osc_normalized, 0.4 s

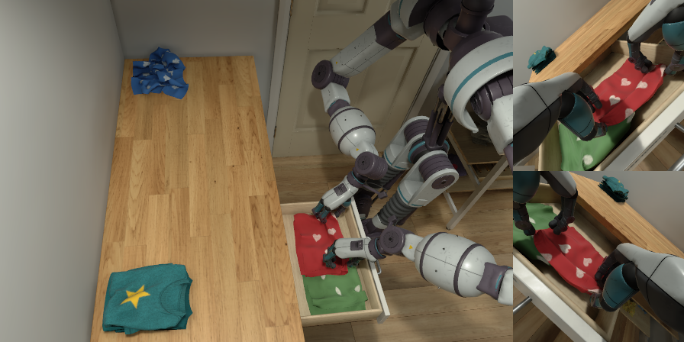R 294 146 743, 0 0 -100, 97 25 0, 36, tips 21 30 153, 30 86 155, 6 86 155. L 299 335 759, 0 0 -100, -96 26 -1, 36, tips 21 -30 153, 30 -86 154, 6 -86 154. Base. Camera 719 898 2019, -11 -60 -79, -99 11 5

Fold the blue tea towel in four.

[0.019, -0.001, 0.284, 0.000, 0.000, 0.000, 0.38, 0.000, 0.000, 0.000, 0.000, 0.000, 0.000, 0.000, 0.000, 0.000, 0.013, 0.000, 0.264, 0.012, 0.007, 0.000, 0.39, 0.000, 0.000, 0.000, 0.000, 0.000, 0.000, 0.000, 0.000, 0.000, 0.000, 0.000, 0.000]
